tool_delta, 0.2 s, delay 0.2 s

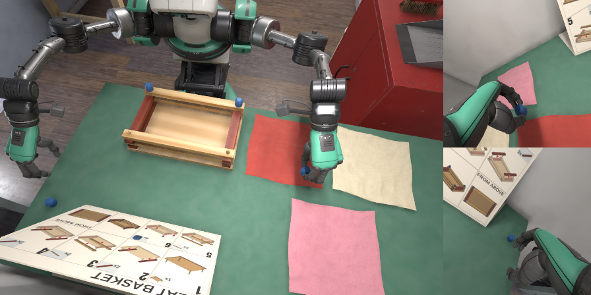R -490 614 281, -1 100 2, -25 2 -97, 45, tips 15 17 124, 24 77 126, 6 77 125, -10 40 66, -21 39 59. L 238 580 249, 0 100 0, -15 0 99, 20, tips 15 -29 124, 23 -63 126, 7 -64 125, -10 -43 56, -22 -41 51. Base. Camera 1511, 1 88 48, 100 -1 0

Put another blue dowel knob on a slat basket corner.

R500499499500500500500t500501500i500500500m500500500r500500499l500501500 L558533486500500511485t501493498i499504498m500503499r500500500l500500500 B500500500
